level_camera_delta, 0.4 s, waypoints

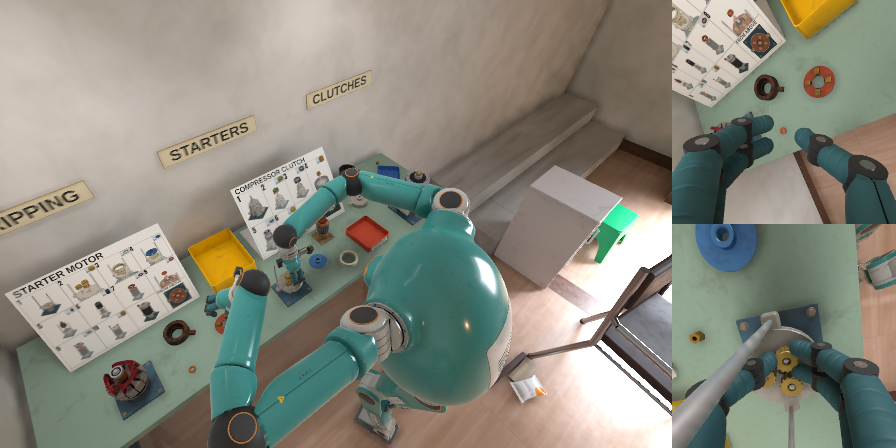R -147 1012 690, 2 100 7, 51 5 -86, 10, tips 0 -14 145, 12 13 146, -12 14 146. L -310 846 466, -54 82 19, 84 52 13, 19, tips 0 19 145, 12 -17 146, -12 -17 146. Base. Camera 1087, 0 73 68, 100 0 0

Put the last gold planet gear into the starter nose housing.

R500493501500500500502t500498500i500502500m500502500 L499500500t500500500i500500500m500500500 B500500500
